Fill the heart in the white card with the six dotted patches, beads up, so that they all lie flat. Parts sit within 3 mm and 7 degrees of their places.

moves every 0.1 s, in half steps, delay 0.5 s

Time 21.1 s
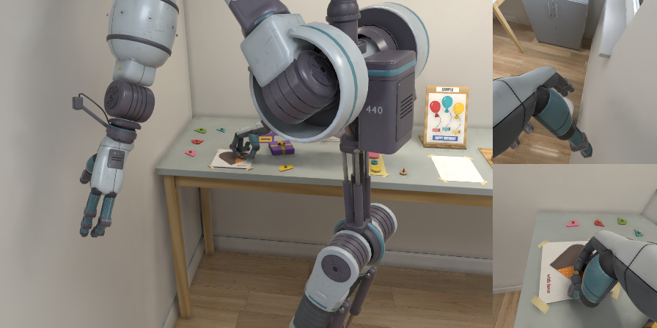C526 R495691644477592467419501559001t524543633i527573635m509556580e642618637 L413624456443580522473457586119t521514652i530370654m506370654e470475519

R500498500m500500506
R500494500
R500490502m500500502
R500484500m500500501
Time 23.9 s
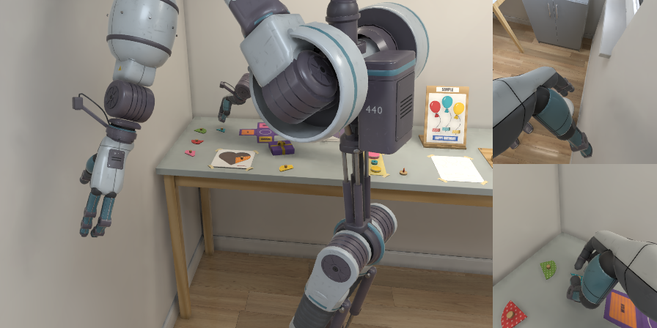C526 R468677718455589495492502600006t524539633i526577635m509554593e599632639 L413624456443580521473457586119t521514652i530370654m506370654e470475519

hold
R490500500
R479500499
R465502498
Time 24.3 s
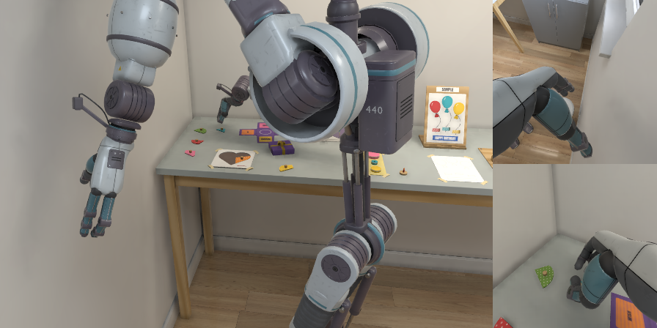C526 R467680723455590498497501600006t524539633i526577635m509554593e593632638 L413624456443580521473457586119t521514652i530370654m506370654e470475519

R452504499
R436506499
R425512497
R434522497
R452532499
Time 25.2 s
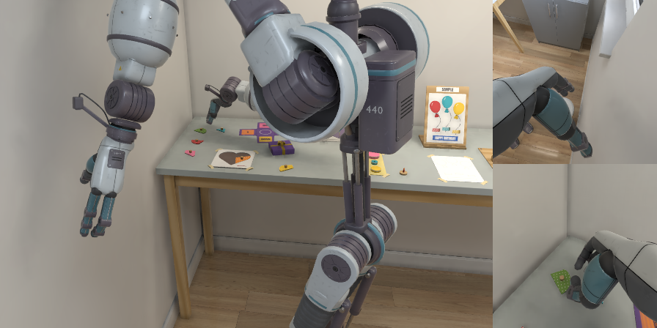C526 R452681722455589498497501600006t524539633i526577635m509554593e578633637 L413624456443580521473457586119t521514652i530370654m506370654e470475519

R502516500e502500501
R500510500
R500504502
hold
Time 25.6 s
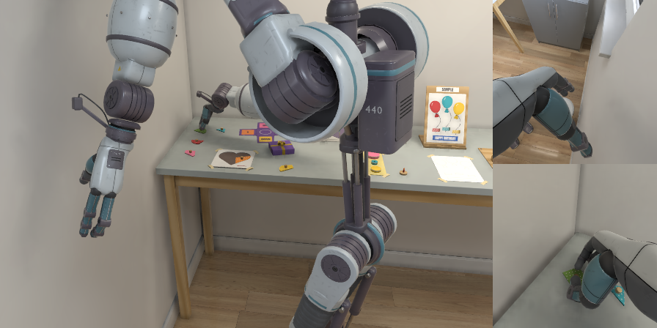C526 R446688722456590498497500600006t524539633i526577635m509554593e569633634 L413624456443580521473457586119t521514652i530370654m506370654e470475519

Rt499500501
hold
Rt499499501
hold
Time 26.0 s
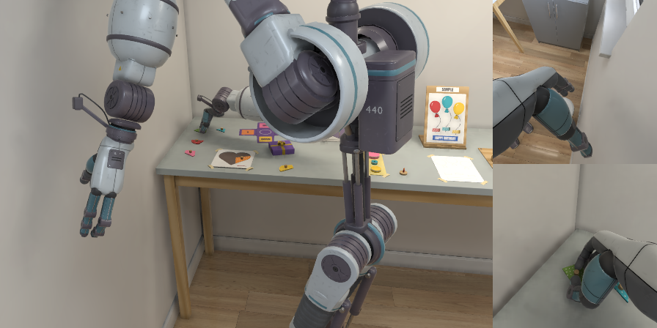C526 R446692722456590499497500600006t525539633i526577635m509554593e569634634 L413624456443580522473457586119t521514652i530370654m506370654e470475519

Rt498499501
Rt498498501
Rt499501501i500498500
Rt499504500i500495500
hold
Ri500498500
Rt500503501i500501500
hold
Rt500502501
Rt499503500
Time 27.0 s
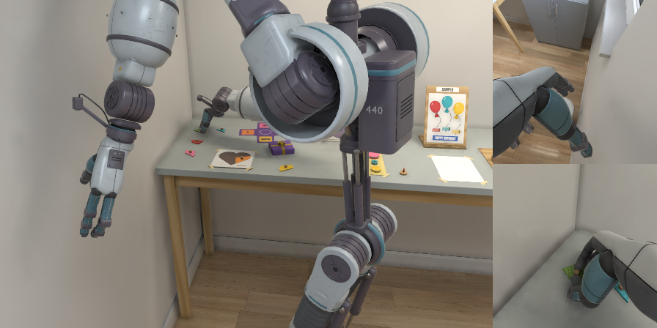C526 R446692722456590498497500600004t525541633i526576635m509554593e569634634 L413624456443580521473457586119t521514652i530370654m506370654e470475519

Rt499499500i500498499
Rt500501499i501496498m500500498
Rt500502498i501494497m500499496
Rt500503498
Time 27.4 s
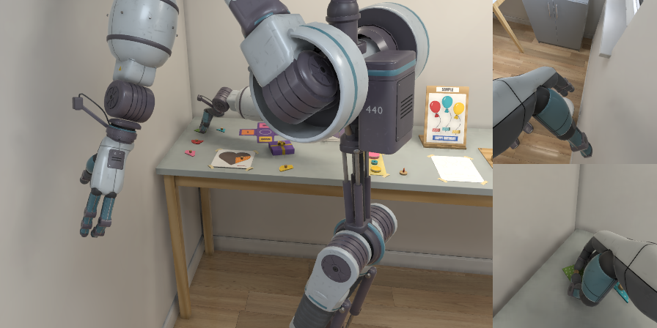C526 R446692722456590498497500600000t525545633i527575636m509554593e569634634 L413624456443580522473457586119t521514652i530370654m506370654e470475519

Rm500500496
Rt500503499m500500496
Rm500500496
Rm500500496
Rm500500496
R500500500
R500492498m500500496
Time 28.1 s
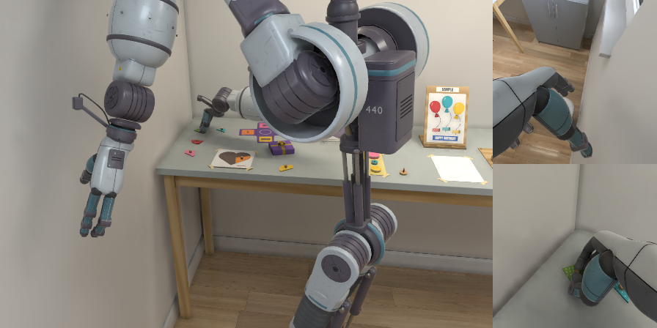C526 R446692722456590498497500600000t525546632i527574635m509554589e569634634 L413624456443580521473457586119t521514652i530370654m506370654e470475519

R500482498500498500500i501496499m500501497
R500466498500496500500t500501500i500498500
R505454495500492500500i500499500m500501501
R516444480500486500500m500500502
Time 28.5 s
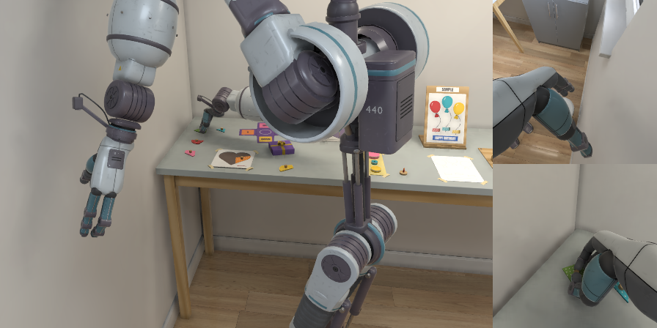C526 R446692722456590498497500600000t525546632i527574635m509554584e569634634 L413624456443580522473457586119t521514652i530370654m506370654e470475519

R529442464500480500500m500500503
R542446445500476500500i500498499e591492518
R553454430498474500500t500502499i500497499m500500499e605490516
R559466420498472500500t500503499
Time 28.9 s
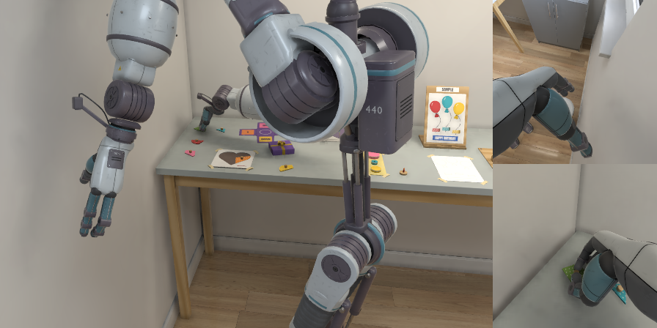C526 R446688722456590498496500600000t525546632i527573635m509555580e570633635 L413624456443580522473457586119t521514652i530370654m506370654e470475519

R562480415498470500500i501496498m500501497
R562488413498470500500t501504498i501496498
R562492413498472499500
R562498413496472499500t501505498i501495498m500500499e596472504
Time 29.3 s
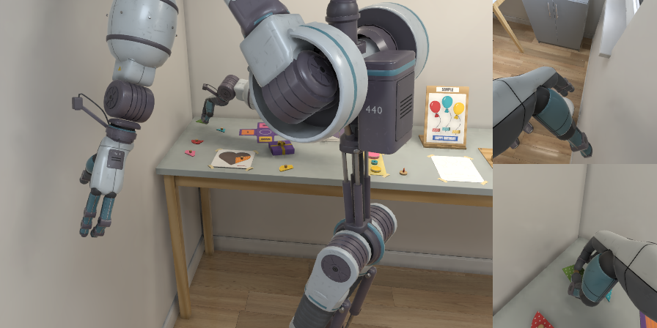C526 R451676714456590493483499599000t525546633i527574635m509555582e583632638 L413624456443580522473457586119t521514652i530370654m506370654e470475518

R564502413496472501500e594464505
R564510413496472501500
R562512415498470500500
R560522416498470499500
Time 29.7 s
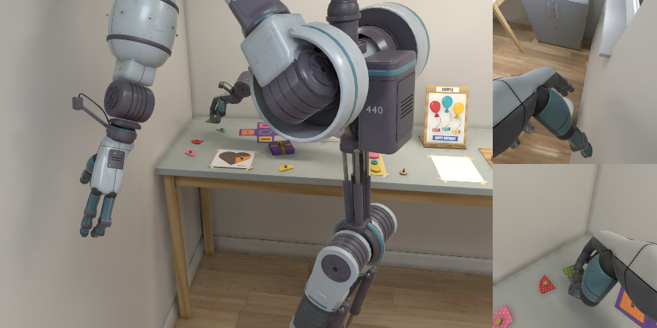C526 R464670697458590485464498593000t524546632i527573635m509556580e606630639 L413624456443580522473457586119t521514652i530370654m506370654e470475518

R559532420498472499500
R551540428496476499500
R543542440496478501500
R533542455498480500500
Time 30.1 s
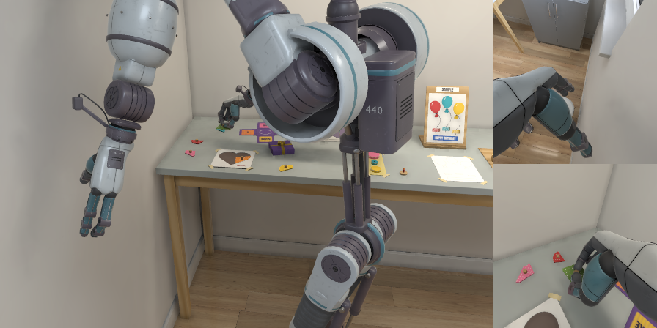C526 R478671678462590477447499585000t525546632i527573635m509556579e625624640 L413624456443580522473457586119t521514652i530370654m506370654e470474518

R525538467498484500500
R512530483498490500500
R505522495t500502499i500497498
R500512498t500501500i500498499m500500501
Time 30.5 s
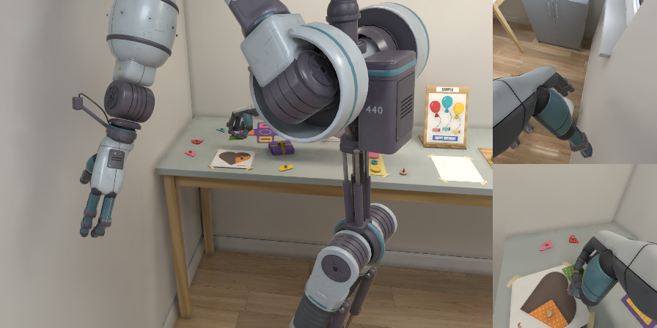C526 R490677661468590470432499573000t525546632i527573635m509556579e640617638 L413624456443580522473457586119t521514652i530370654m506370654e470475518

Rm500499503
R500500500m500499504
hold
hold
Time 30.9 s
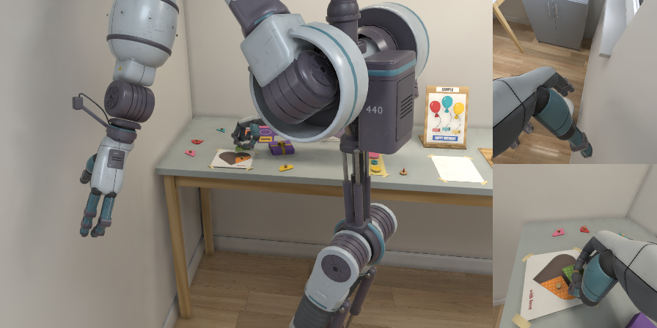C526 R496684654471590466424499565000t525546632i527573635m509556579e644615637 L413624456443580522473457586119t521514652i530370654m506370654e470475519

R500502500498498499500
R500510500491496498500
R498518500484496500500
R498520500482496502500
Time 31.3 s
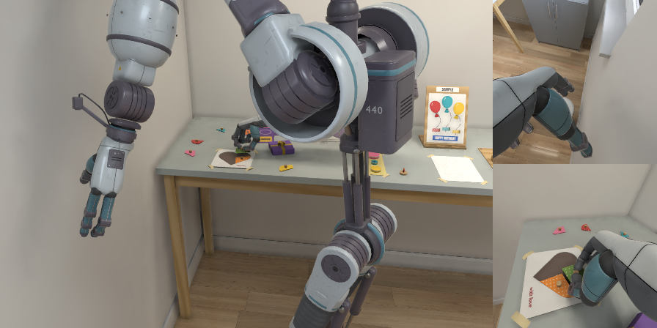C526 R495686654471589466424500565000t525545633i527573635m509555581e644616637 L413624456443580521473457586119t521514652i530370654m506370654e470475519

R500516502486498503500
R500512502492500502500
R500510500
hold
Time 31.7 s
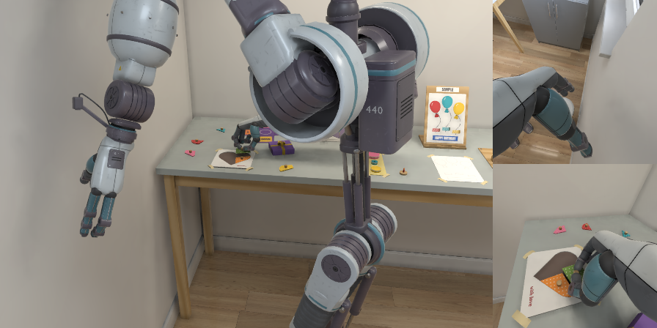C526 R496686654472589463423502563000t525545633i527573635m509555583e643615638 L413624456443580521473457586119t521514652i530370654m506370654e470475519

R502504500
R502502501
R501502504
R501502506
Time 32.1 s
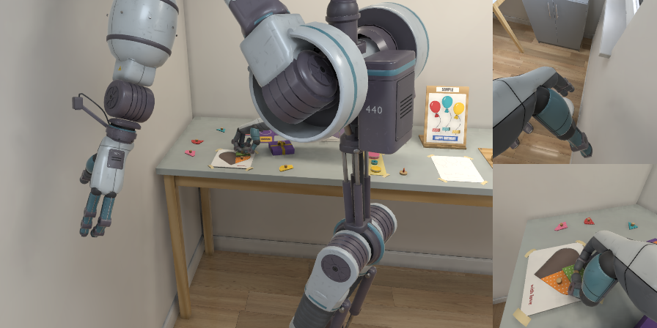C526 R495690653471584454422507562000t525545633i527573635m509555583e641616638 L413624456443580521473457586119t521514652i530370654m506370654e470475519

Rt500502499m500500501
R500502502506500499500i500499500
R500502500511500495500e501494504
R500502498515500494500
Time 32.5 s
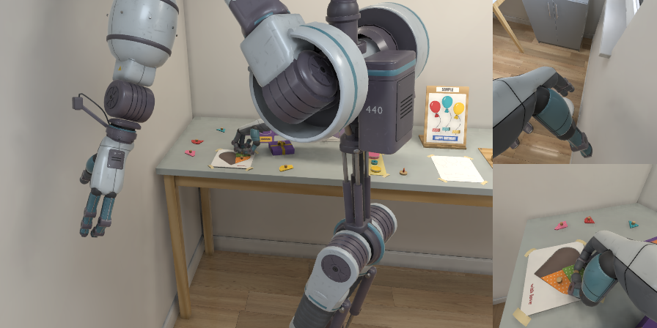C526 R495691653471584454422507562000t525546633i527573635m509555583e641617638 L413624456443580522473457586119t521514652i530370654m506370654e470475519

R500502498515500494500
R499504496
Rt500503499i500498499m500500499
Rt501503499i501497499m500500498
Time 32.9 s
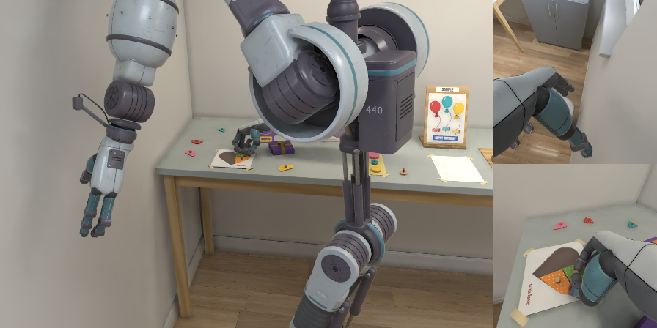C526 R496691654472585455422506562000t525545633i527573635m509555583e641617638 L413624456443580521473457586119t521514652i530370654m506370654e470475519

Rt501504499m500501497
Ri501496499m500501497
Rt500505498i500496498
Rm500500498
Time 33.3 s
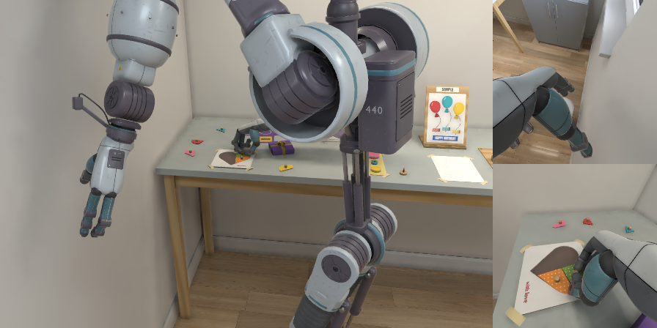C526 R496691654475590464422503562000t525546632i527573635m509555584e641616638 L413624456443580522473457586119t521514652i530370654m506370654e470475519

R500502498
R500500498t501503499i501497499
Rt500501500i500499500m500500501
Rt500499500i500501500
hold
Rt500499500i500501500
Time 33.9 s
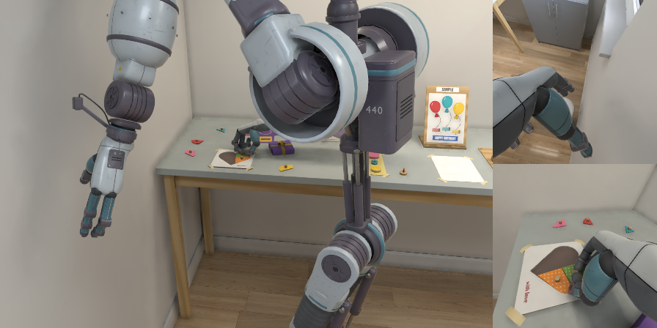C526 R496691654475590464422503562000t525547632i527573635m509556579e641616638 L413624456443580521473457586119t521514652i530370654m506370654e470475519

Rt500498500i500501500
Rt500496500i499503500
Rt500495500i499504500
Rt500497500i499504500
R500500500t500499500
Ri499502500
Ri500501500
R500498500
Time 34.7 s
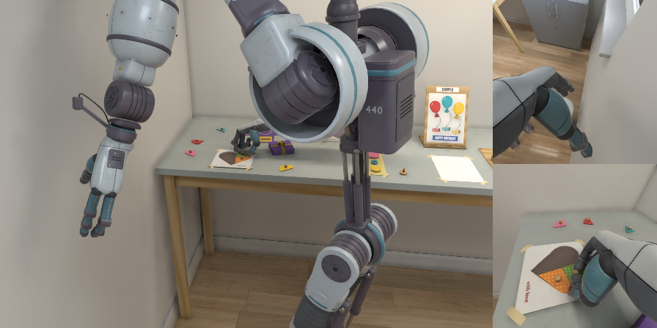C526 R496691654475590463422504562001t525544633i527575635m509556580e641616638 L413624456443580522473457586119t521514652i530370654m506370654e470475519

R500494500
R500490500t500499500i500499500m500499503
R500484500i500498500m500499507
R500476500m500500507
R504466499t500499501m500500508
R511460495502498500500m500500506
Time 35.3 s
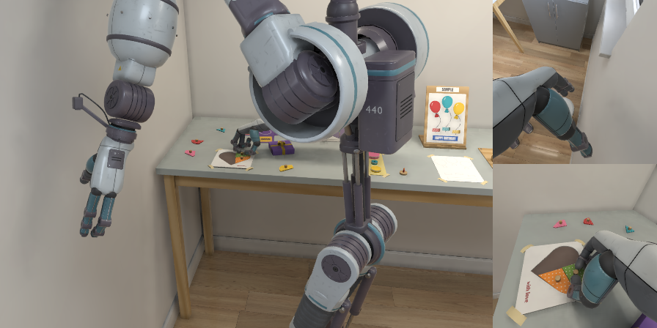C526 R496691654475590463422504562006t525541633i526579635m509556580e641616638 L413624456443580521473457586119t521514652i530370654m506370654e470475519

R530452489
R553448481502496500500m500500502
R576450474502496500500m500500501
R589456469502496500500m500500501
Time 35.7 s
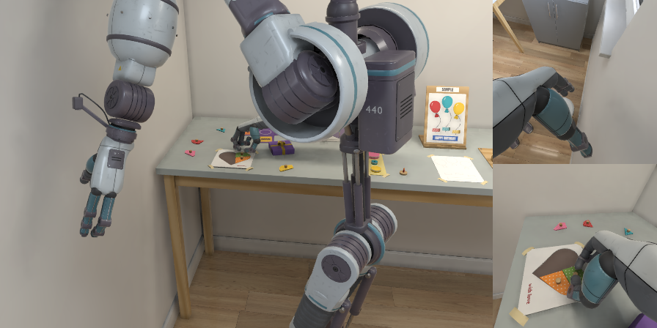C526 R496688654475590463422503562005t525540633i526578635m509555586e642615639 L413624456443580522473457586119t521514652i530370654m506370654e470475519

R597468467502496500500
R601480466502496500500
R603492465502494500500
R600500464
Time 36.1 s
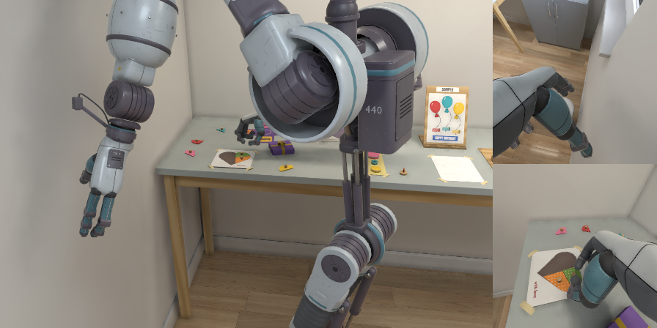C526 R502678652475590464421503561006t525540633i526577635m509554592e649605640 L413624456443580522473457586119t521514652i530370654m506370654e470475519

R595508465500496498500
R589512469500496498500
R582516472500496498500
R574520474502496500500e525468478
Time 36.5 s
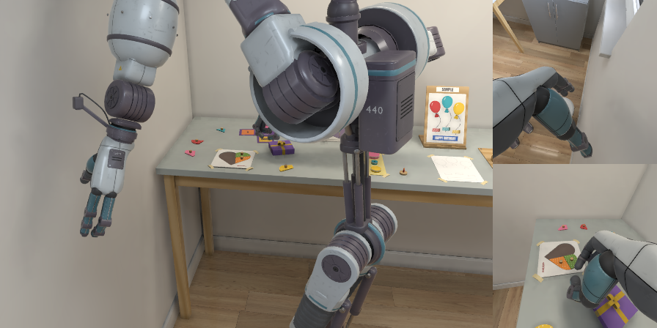C526 R522671645476591467420501560006t525540633i526577635m509554593e662576641 L413624456443580522473457586119t521514652i530370654m506370654e470475518

R567522478
R559524480
R549522482500498498500
R536516485
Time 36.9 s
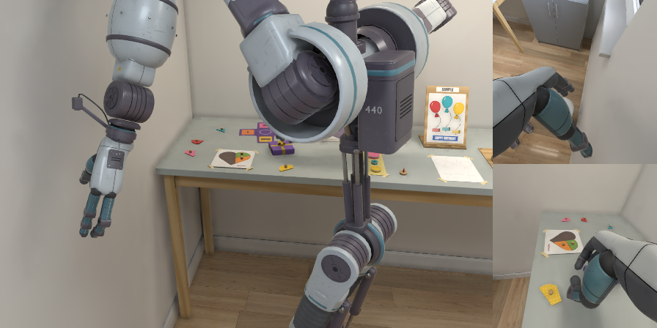C526 R542672639478592467418500557006t525539633i526577635m509554593e665550640 L413624456443580522473457586119t521514652i530370654m506370654e470475518

R522510491500498500500
R511506495
hold
hold
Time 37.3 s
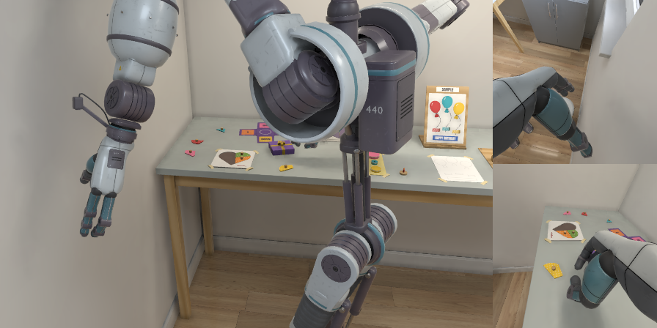C526 R556676634478592468417500556006t525539633i526577635m509554593e671546634 L413624456443580522473457586119t521514652i530370654m506370654e470475518

hold
hold
hold
R500498502
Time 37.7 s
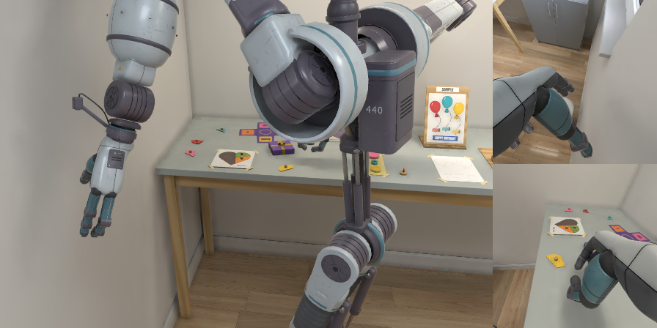C526 R561678632478592468416499555006t525539633i526577635m509554593e675547631 L413624456443580522473457586119t521514652i530370654m506370654e470475518

hold
hold
hold
R491502496
R478504493
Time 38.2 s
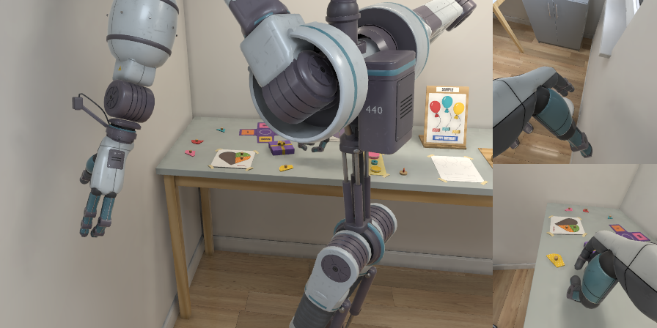C526 R561678632479592468416500554006t525539633i526577635m509554593e675547631 L413624456443580521473457586119t521514652i530370654m506370654e470475519

R464506488
R451506483
R433510477501500498500
R424516473
R432526475
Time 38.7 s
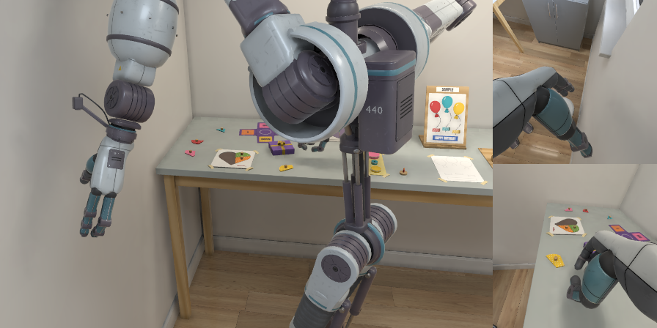C526 R561678632479592468416500555006t525539633i526577635m509554593e674547632 L413624456443580521473457586119t521514652i530370654m506370654e470475519

R448532481
R469536491
R487536497
R496532499
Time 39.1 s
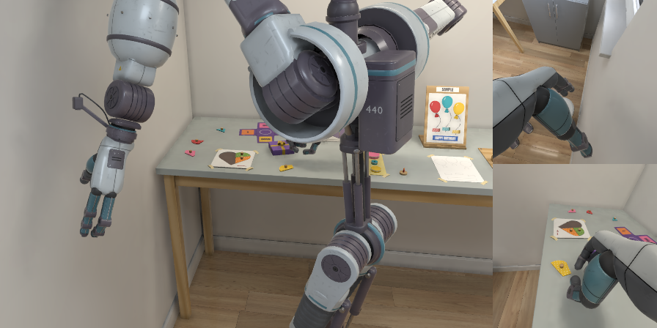C526 R550680628479592468416500555006t525539633i526577635m509554593e669553637 L413624456443580521473457586119t521514652i530370654m506370654e470475519

R500524500
R500516500
R500510500
hold
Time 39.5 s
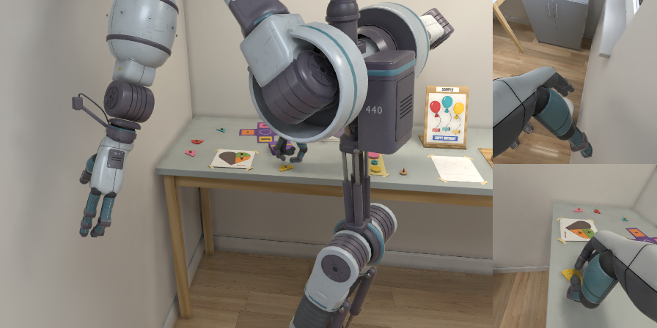C526 R539686624480593468416501555006t525540633i526577635m509554593e664568640 L413624456443580521473457586119t521514652i530370654m506370654e470475519

R502504500t499499500
hold
hold
Rt499500501i500499501
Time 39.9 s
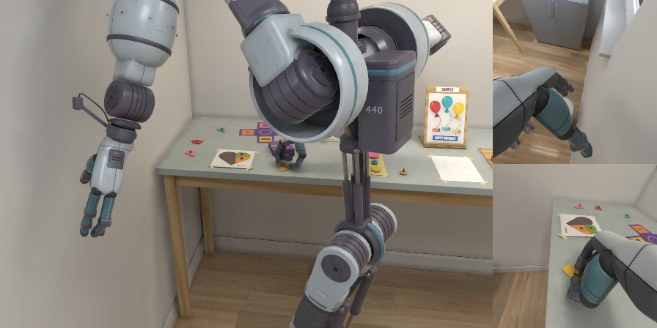C526 R539692624480593468416500555006t525540633i526577635m509554593e663572641 L413624456443580521473457586119t521514652i530370654m506370654e470475519

Rt499503501i500496501
Rt499504501
Ri500501500
Rt500503500
Rt500503500
hold
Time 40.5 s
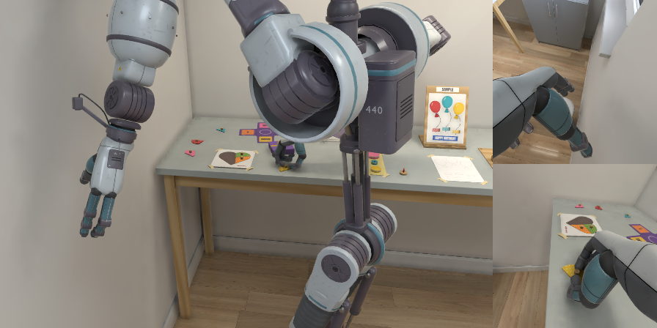C526 R539692624480593468416500555005t525540633i526577635m509554593e663573641 L413624456443580521473457586119t521514652i530370654m506370654e470475519

Rt499502501
Rt499502501
hold
Rt500498500i500499500
Rt500500499i501496499m500500498
Rt500502498i501494498m500499496
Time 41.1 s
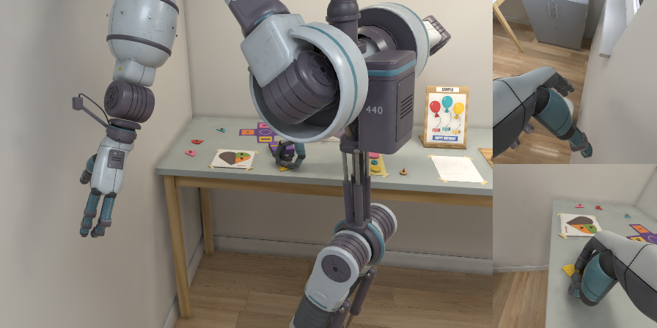C526 R539692624480593468416500555000t525547633i526577635m509554593e663573641 L413624456443580522473457586119t521514652i530370654m506370654e470475519

hold
Rt500504499m500500496
Rm500500496
Rm500500496
Rm500500496
hold
Rm500500496
R500494500
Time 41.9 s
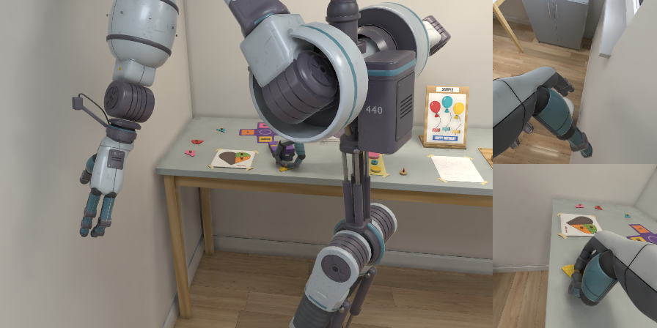C526 R539692624480593468416500555000t525547632i527575635m509554588e663573641 L413624456443580521473457586119t521514652i530370654m506370654e470475519

R500486500m500501497
R500474500498506500500m500501498
R500466500500512500500t500501500i500498500m500502498
R497460503500520500500i500499500m500500501
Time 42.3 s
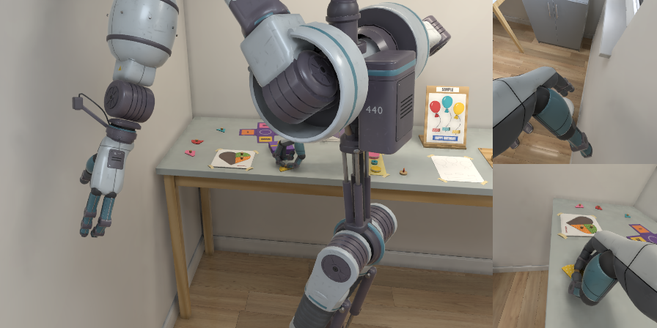C526 R539692624480593468416500555000t525548632i527575635m509554584e663573641 L413624456443580522473457586119t521514652i530370654m506370654e470475519

R489458505500526500500m500500503
R478460511500532500500i500498499
R469464518500534500500t500502499
R464466521500536500500i501497498m500500499
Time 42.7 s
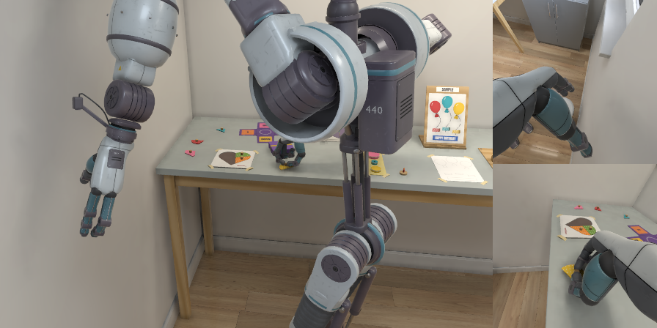C526 R539689624479592468417500556000t525548632i527575635m509555580e663570641 L413624456443580521473457586119t521514652i530370654m506370654e470475519

R460470522502536500500t501503498i501496498m500500498
R456474523502536500500t501504498m500500497
R454478523500536500500e475566506
R454482523500536500500
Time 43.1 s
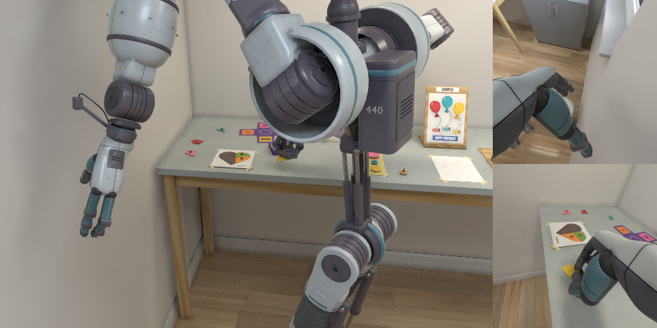C526 R536680625474592473429500570000t524547633i527575635m509555582e664567640 L413624456443580522473457586119t521514652i530370654m506370654e470475519

R454488523502538500500m500501499
R451490526502538500500
R449494527502536500500
R449498527502536500500
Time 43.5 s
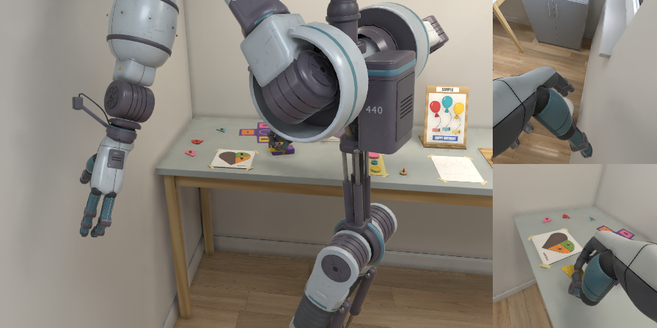C526 R528674631467592480450501586000t525547632i527575635m509555580e661574642 L413624456443580521473457586119t521514652i530370654m506370654e470475519

R448500525502536500500
R448506525501536498500e421586498
R449508527501538498500e415582498
R448512525502538500500
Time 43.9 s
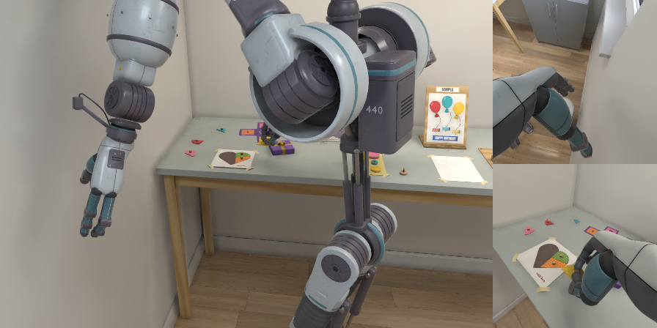C526 R518670636463592489475501597000t525548632i527575635m509556579e653590643 L413624456443580521473457586119t521514652i530370654m506370654e470475519

R450520522502536500500
R450520524502536500500
R452524524501538498500
R454530521502538500500
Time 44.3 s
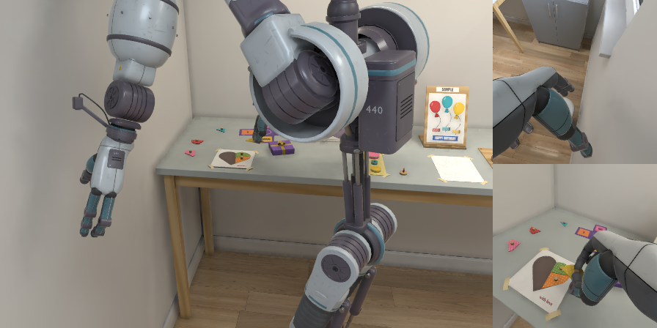C526 R507670642462592499501501600000t525548632i527575635m509556579e639609643 L413624456443580521473457586119t521514652i530370654m506370654e470475519

R454532521502536500500e415550479
R459532520502532500500e422538482
R465528519502530500500
R474526512500526500500
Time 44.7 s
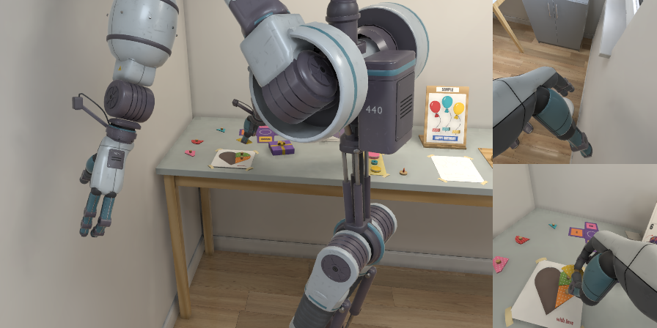C526 R497673648463592509528501596000t525548632i527575635m509556579e622624640 L413624456443580521473457586119t521514652i530370654m506370654e470475519

R483522506500520500500
R492520502502514500500
R498518500502508500500t500502499i500497499
Rt500501500i500499500m500499501
